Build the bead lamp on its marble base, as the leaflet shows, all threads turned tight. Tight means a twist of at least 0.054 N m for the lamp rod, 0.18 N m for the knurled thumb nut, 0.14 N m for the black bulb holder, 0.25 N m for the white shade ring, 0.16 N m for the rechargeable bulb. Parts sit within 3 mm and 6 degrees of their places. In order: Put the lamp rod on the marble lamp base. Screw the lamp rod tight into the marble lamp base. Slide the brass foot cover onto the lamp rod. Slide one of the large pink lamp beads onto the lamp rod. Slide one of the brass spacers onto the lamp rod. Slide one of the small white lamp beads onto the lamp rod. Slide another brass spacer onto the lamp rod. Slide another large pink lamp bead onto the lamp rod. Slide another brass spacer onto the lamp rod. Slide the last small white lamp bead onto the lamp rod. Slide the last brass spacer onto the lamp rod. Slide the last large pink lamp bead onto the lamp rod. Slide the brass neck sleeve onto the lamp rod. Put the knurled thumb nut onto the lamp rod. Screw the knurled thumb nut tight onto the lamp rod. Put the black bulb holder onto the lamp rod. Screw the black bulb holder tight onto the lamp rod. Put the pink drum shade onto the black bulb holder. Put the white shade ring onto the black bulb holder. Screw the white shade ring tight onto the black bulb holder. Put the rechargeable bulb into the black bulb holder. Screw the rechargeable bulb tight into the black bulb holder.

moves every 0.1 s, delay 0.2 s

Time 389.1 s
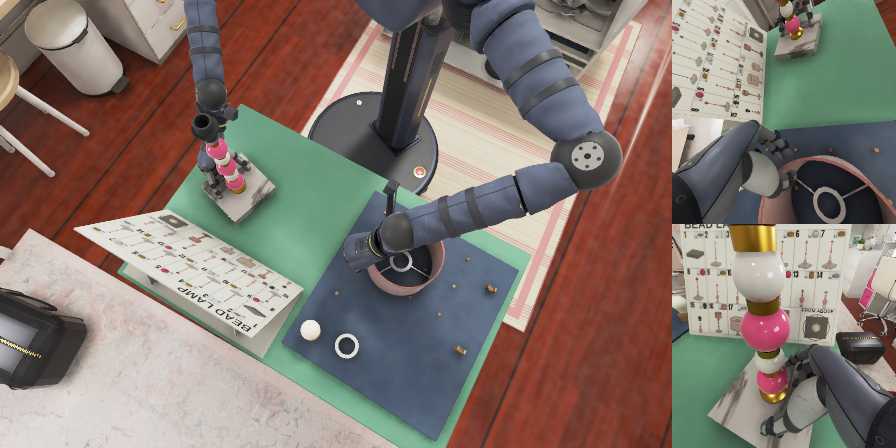C573 R435760360545581463436500423059t516496624i515598625m506543575r490541566l478539559e424688468 L521741307531595500595469500016t515469624i524438625m506437625r490460566l478461560e595649321

Lt500496500i500505500m500505500
Ri499497501 Lt500496500i500505500m500506500
Lt500496500i500505500m500505500
Lt500496500i500505500m500506500
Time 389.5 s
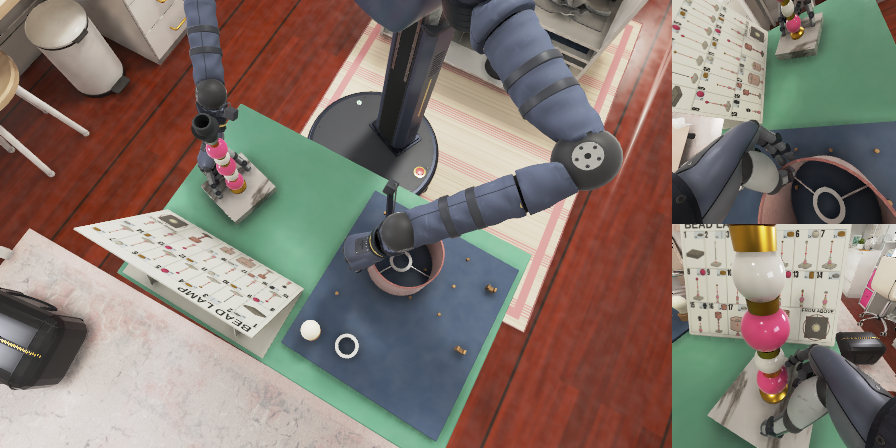C573 R435760360545581463436500423059t516496624i515598625m506543575r490541566l478539559e424688468 L521741307530595500595470501006t515464624i524444626m506443626r490460566l478461560e595649321

Lt500495500
Lt500496499i499502499m500502499l500500499
Lt501489496i498505498m500504497r500500497l501500498
Ri499498500 Lt501483493i497507496m500507495l501500497
Rt489503499 Li498508496r500500497
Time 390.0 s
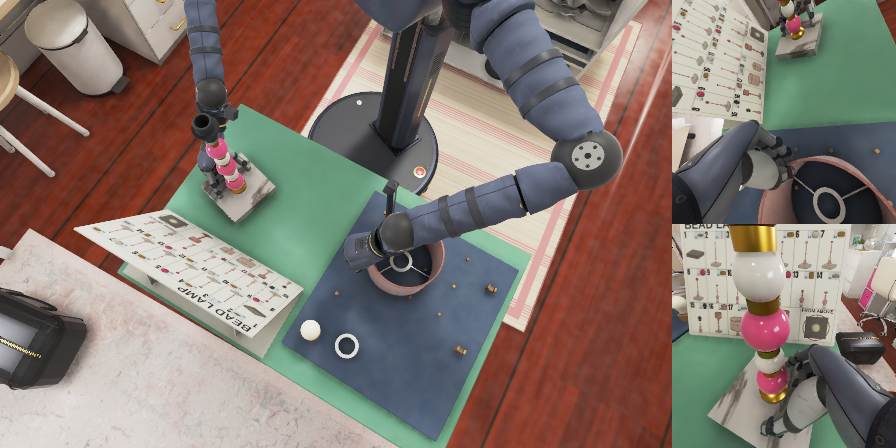C573 R435760360545581463436500423059t516496624i515597626m506543575r490541566l478539559e424688468 L521741308530595500595470501000t515462625i524448626m506448626r490460566l478461559e595649321

L499500499t501483494i498509497m499509496r500500497l501500497
L499489499r500500497
Rt489504499 L498477500r500500497l501499498
L496466501500501499500t502483493r500500497l500500498
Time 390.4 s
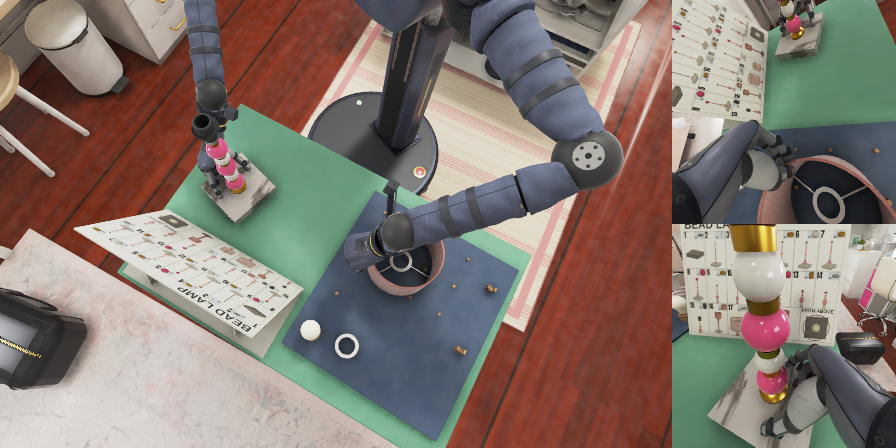C573 R435760359545581463436500423060t516496624i515597626m506543575r490541566l478539559e424688468 L521741307530595500595470501000t515461624i524448625m506448625r490460562l479461556e595649321

L493459502
L482456506501501499500r500499497l500500498
Rt489504500 L471456510501502499500
Rt489505500 L462456513500503499500
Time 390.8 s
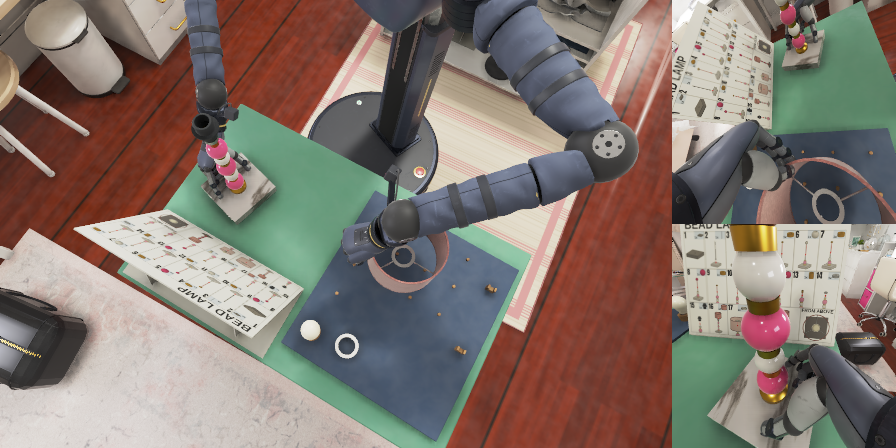C573 R435760360545581462436500423060t516496624i515597625m506543575r490541566l478539559e424688469 L519725308530595500595470500000t515461624i524449626m506449625r490460559l479461554e599646323

L458456516500503499500t501482493r499499499l500499499
Rt489506500 L456457517500503500500
L456457517501503500500e461492485
L456457516501503499500i498507497r500499499l500499499e457488486
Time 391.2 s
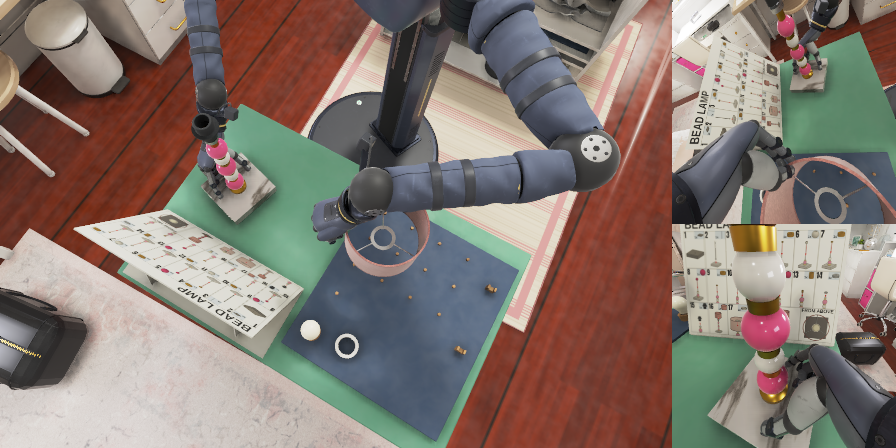C573 R435760360545581463436500423060t516496624i515597625m506543575r490541566l478539559e424688468 L504705315531595498595469496000t515461624i524449626m506449625r490459557l479460552e592645319

Rt489507500i498497500e503505501 L456457516500503499500e454486488
L456457517500503500500
L456457517500503500500
L455457517500504499500
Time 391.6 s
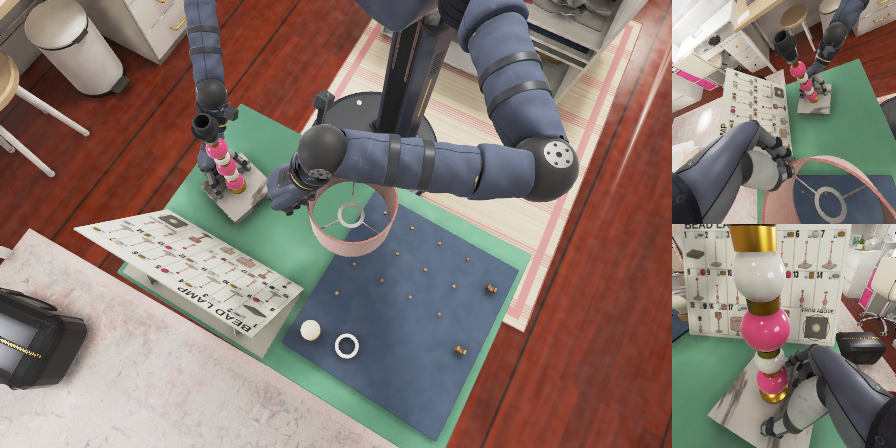C573 R435760360545581463436500423059t516496624i515597625m506543575r490541566l478539559e424687468 L485686322531595497595469492000t515461624i523449625m506449625r490458556l478459551e574641314

L455459518500504499500
Rt489508500 L453462521500503500500e447477507
L451467524500503500500e445475512
L449472526500503500500e446478516
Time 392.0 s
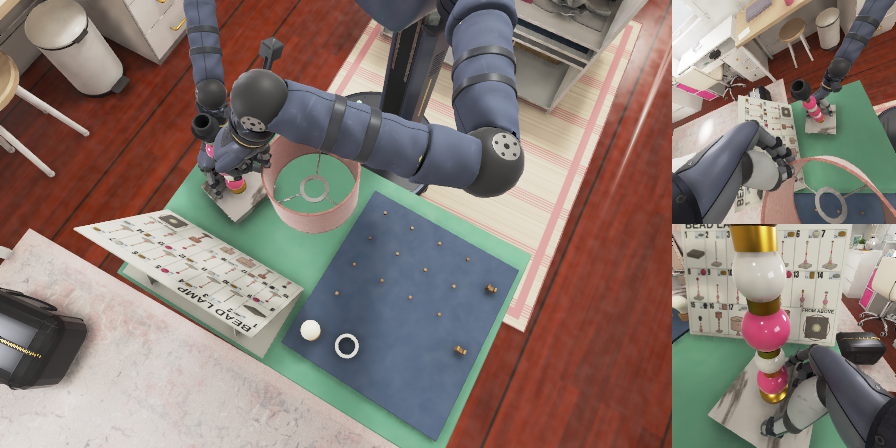C573 R435760360545581463436500423059t516496624i515598625m506543575r490541566l478539559e424687468 L467667331531595496594469487000t515461624i523449625m506449625r490458556l478459551e552634313

L447477528500504500500e445481521
Ri499496501 L447483531500504500500e445483526
L447487533500503500500
L446490534500503500500
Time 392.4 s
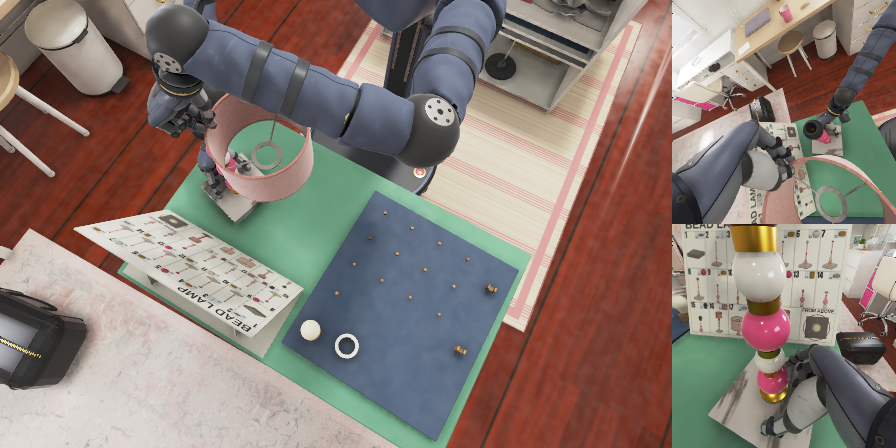C573 R435760360545581463436500423059t516497624i515598625m506543575r490541566l478539559e424687468 L445654343530595494593469482000t515461624i523449625m506449625r490458556l478459551e529625319

Rt489508500 L447492533500503500500
L455498528
Rt489509500 L465504522500502501500
Ri499495500 L479514511
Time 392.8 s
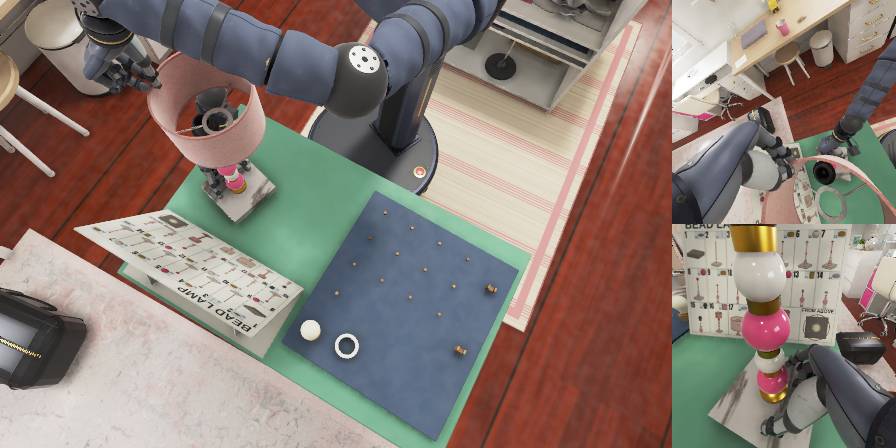C573 R435760360545581463436500423059t516497624i515598625m506543575r490541566l478539559e424687468 L423649358531595493592469477000t515461624i523449625m506449625r490458556l478459551e506621335

L492521502e496504502
Ri499495501 L498516497
hold
hold
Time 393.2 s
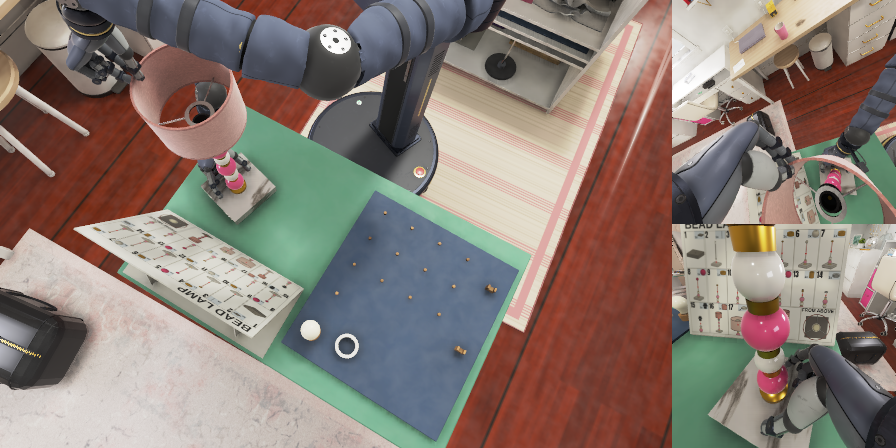C573 R435760360545581463436501423059t516497624i515598625m506543575r490541566l478539559e424687468 L416655363530595493592469476000t515461624i523449625m506449625r490458556l478459551e498622342

hold
hold
hold
Rt490510501
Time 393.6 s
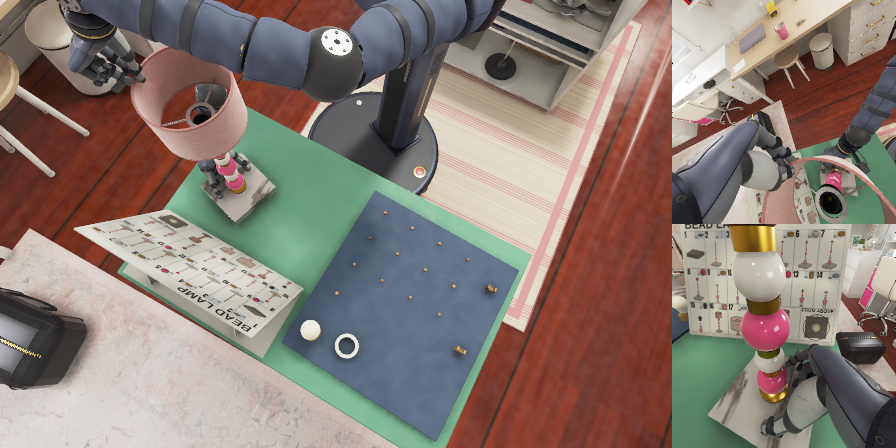C573 R435760360545581463436500423059t516497624i515597625m506543575r490541566l478539559e424688468 L416655362529595493592470476000t515461624i523449625m506449625r490458556l478459551e498622342

L499503498500500499500
L498505498
L497508496
Rt489509500 L497511496
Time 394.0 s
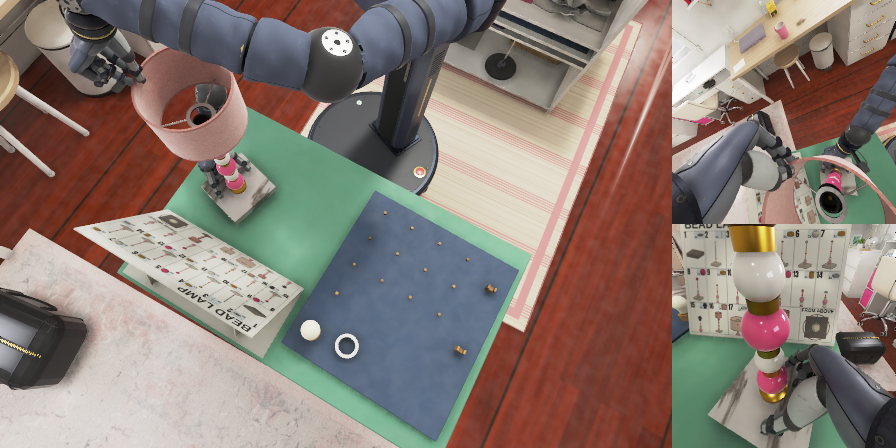C573 R435760360545581463436500423058t516497625i515598625m506543575r490541566l478539559e424687468 L416655362530595493592469476000t515461624i523449625m506449625r490458556l478459551e498622342

L498512497
Ri498495500 L499512498
Rt489508499 L499513498
L499513498
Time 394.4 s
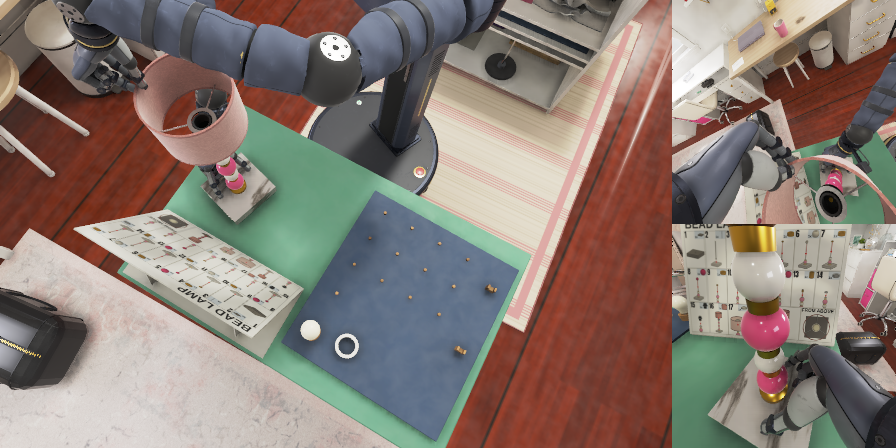C573 R435760360545581463436500423058t516497625i515597625m506543575r490541566l478539559e424687468 L416659362530595493592469476000t515461624i523449625m506449625r490458556l478459551e498624341

L499512498
L499509499
Ri499494501
hold
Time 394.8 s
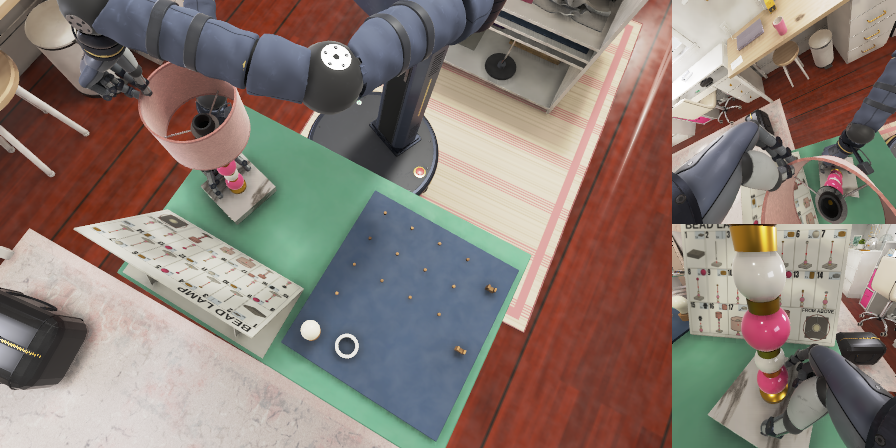C573 R435760360545581463436500423059t516496624i515598625m506543575r490541566l478539559e424687468 L416663361530595493592469476000t515461624i523449625m506449625r490458556l478459551e498626340

hold
Lt500491497i499503499m500503498
Lt499500500i500501500m500501500
Ri499494502 Lt500502500i500499500m500498500
L498502498500499500500t500503500i500497500m500497500
Lt500503500i500496500m500496500
L498500498t500507500i500490500m500490500r500501502l500501501
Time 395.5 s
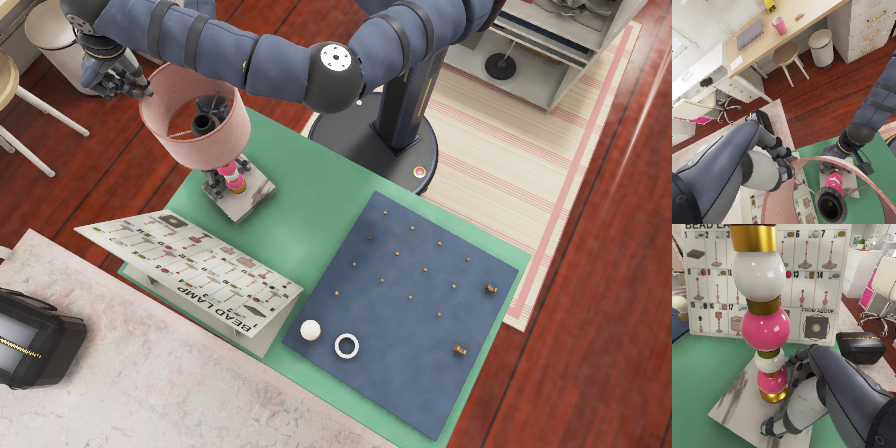C573 R435760360545581463436500423059t516497624i515597625m506543575r490541566l478539559e424687468 L416663362530595493592469476000t515463625i524448626m506449625r490458556l478459551e498627340

Rt490509501 L499490498t500514500i500483500m500483500r500503503l501503503
Rt490510500 L501479497t500521500i500482500m500478500r500501506l501502505
Ri499495500 L510473487500498501500t500524500i500476500m500475500r500501504
Rt490510500 L521474474500496502500t500516500i500482500r500500503
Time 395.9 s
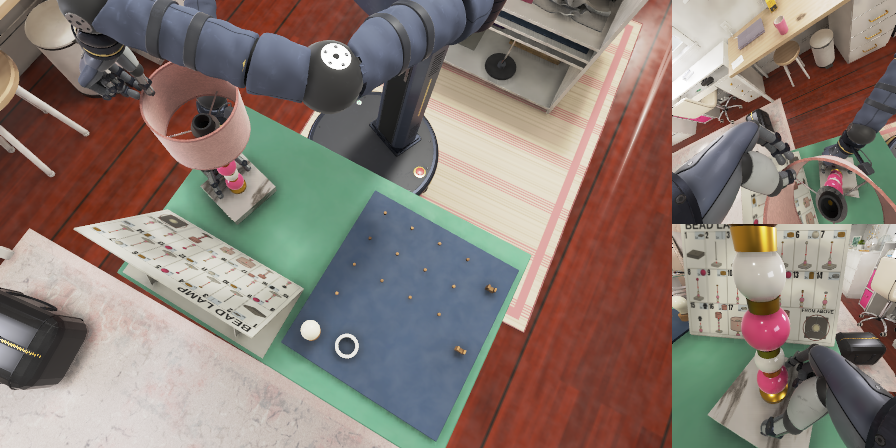C573 R435760360545581463436500423059t516496624i515597626m506543575r490541566l478539559e424688468 L416661361530595493592469477017t515470625i523438626m506438625r490459558l478460552e498626340

L532480461501494503500r500500502l500500502e538491470
Rt489510501 L539489454502493504500r500500502e546496465
Rt489511501 L541499451501492504500r500500502l500500502e552504465
L540509453501493504500r500500502e551509469
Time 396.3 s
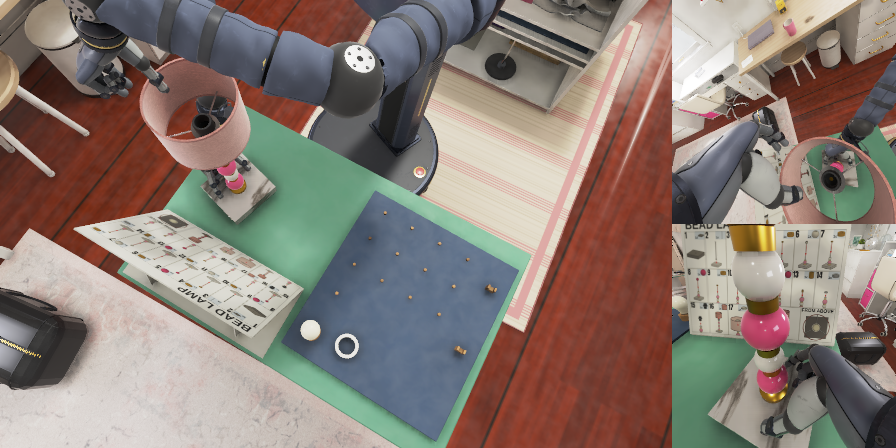C573 R435760360545581463436500423059t516497624i515598625m506543575r490541566l478539559e424688468 L424650352527596494594472482063t515492625i523414626m506414625r490460562l479461556e507621333

L537521456501494503500r500500502l501500502
L535530458500494503500r500500502
Ri498495501 L532538461500495503500l500500501
Rt489510500 L530543464500495502500
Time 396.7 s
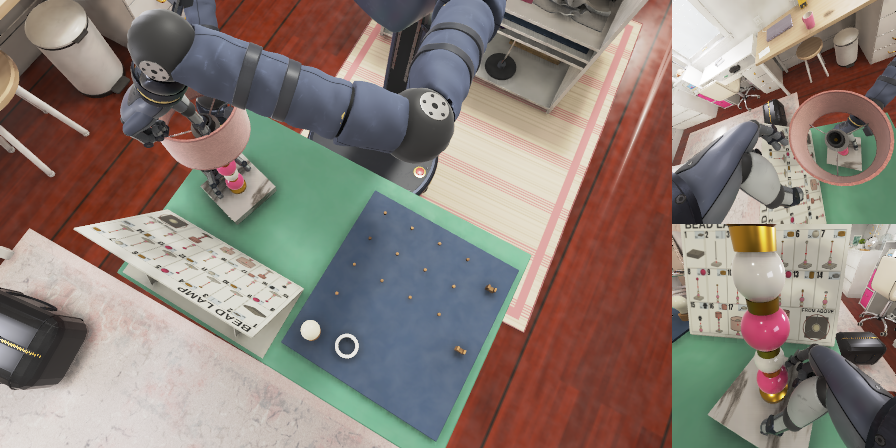C573 R435760360545581463436500423058t516497625i515597625m506543575r490541566l478539559e424687468 L442652333521598498597479492065t515493625i523414626m506413625r490460565l479461558e529625319

L529546465500496502500
Rt489509499 L529546465500496502500e541518494
L529545465500496502500e541515497
Rt490508499 L529545466500496503500
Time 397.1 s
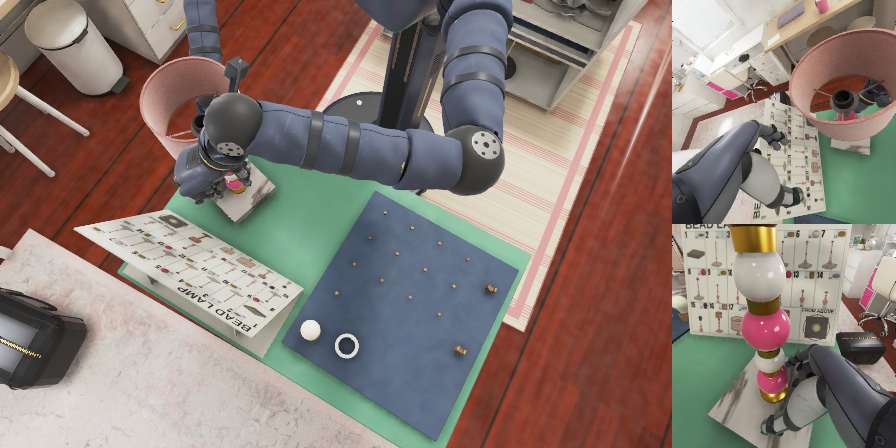C573 R435760360545581463436500423058t516497625i515597626m506543575r490541566l478539559e424687468 L457671316516599499599484500065t515493625i523414626m506413625r490460566l478461560e553638312

L529546466500495503500
Ri499495500 L529546465500495502500
L529546465500496502500
L529546465500496503500
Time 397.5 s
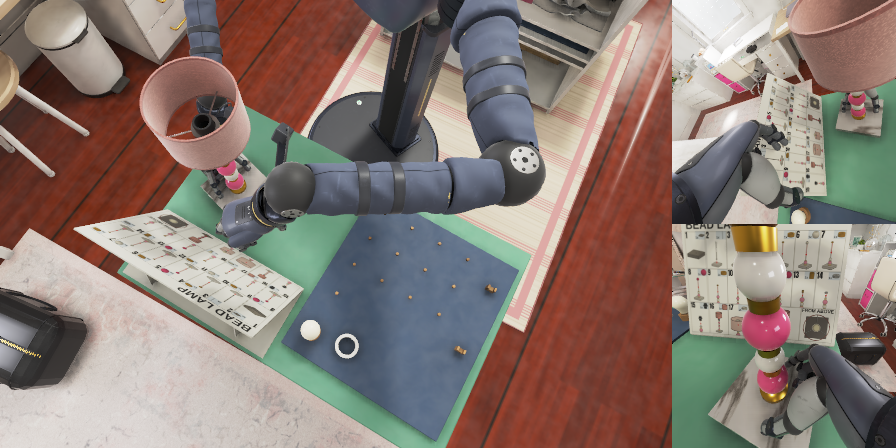C573 R435760360545581463436500423059t516497624i515597626m506543575r490541566l478539559e424688469 L469688303512599500599488506065t515493625i523414626m506413625r490460566l478461560e565643312

Rt490510501 L529545466500496503500
L529545466499496502500
Rt490511501 L529545466499495502500e514506504
L529546465500495503500e511507504
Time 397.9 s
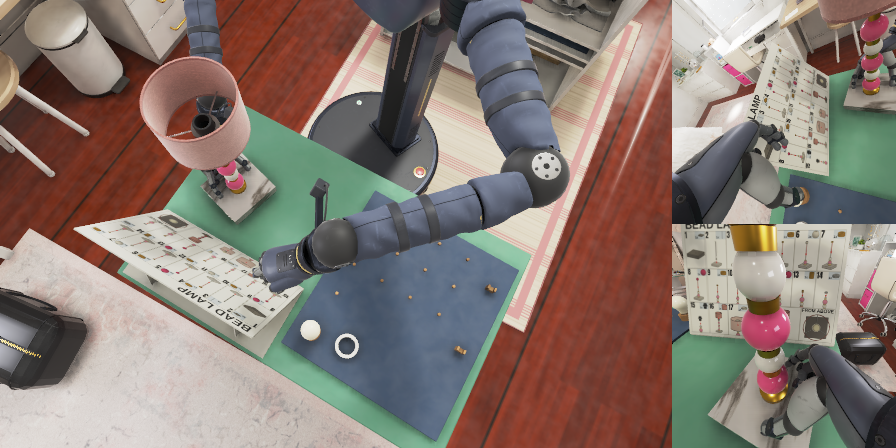C573 R435760360545581463436500423059t516496624i515597625m506543575r490541566l478539559e424688468 L482706289509600501599491512065t515493625i523414626m506413625r490460566l478461560e576649314

L529546465500496503500e506510503
L530546466500496502500
L529545466499495502500
Rt490511500i499495501 L528545467499495503500
